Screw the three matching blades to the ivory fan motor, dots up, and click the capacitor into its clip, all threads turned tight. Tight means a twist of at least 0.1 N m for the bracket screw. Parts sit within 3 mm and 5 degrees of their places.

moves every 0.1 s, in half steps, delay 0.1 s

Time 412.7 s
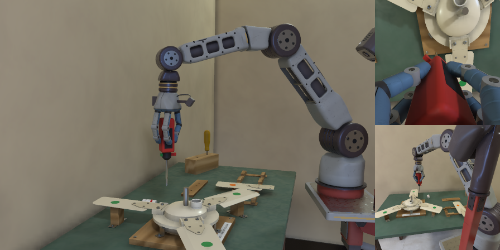C507 R483547546497600498458497409017t519485644i518518645m482518646r482483645e575468567

R519490609500520500500
R519492609500520500500
R519494609500520500500
R521494608500522500500
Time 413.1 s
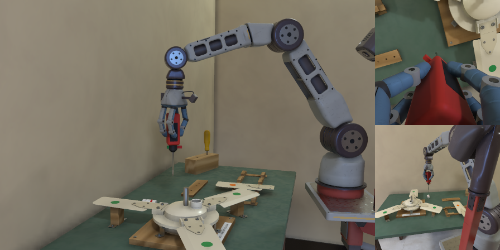C507 R487545569497600498445497416017t519485644i518518645m482518646r482483645e581463577

R521496610502522500500
R519496611502520500500
R519498609500520498500
R519496609500520500500
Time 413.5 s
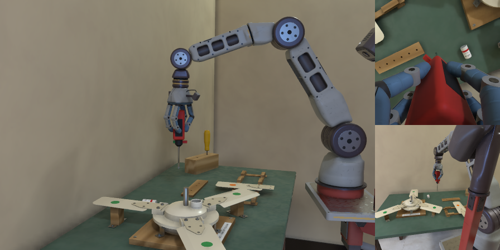C507 R491545593497600499433497426017t519485644i518518645m482518646r482483645e585460586

R519498609502520500500
R521498608502520500500
R519500609500520500500
R519500609500520500500
